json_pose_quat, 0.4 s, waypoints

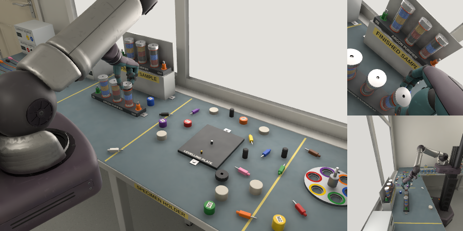R 500 439 120, 0 0 -100, 94 33 0, 35, tips 15 21 124, 24 71 126, 6 72 125, -11 42 56, -22 42 51. Base. Camera -9 -525 665, 51 67 -55, 78 -62 -4
{"arm": {"position": [0.500, 0.439, 0.120], "rotation": [0.000, 0.580, 0.815, 0.001], "gripper": 0.035, "thumb": [0.015, 0.021, 0.124], "index": [0.024, 0.071, 0.126], "middle": [0.006, 0.072, 0.125], "ring": [-0.011, 0.042, 0.056], "little": [-0.022, 0.042, 0.051]}, "base": [0.000, 0.000, 0.000]}

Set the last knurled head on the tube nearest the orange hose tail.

{"arm": {"position": [0.500, 0.439, 0.115], "gripper": 0.020, "thumb": [0.016, 0.035, 0.122], "index": [0.023, 0.064, 0.124], "middle": [0.006, 0.066, 0.123], "ring": [-0.011, 0.043, 0.056], "little": [-0.021, 0.041, 0.051]}}
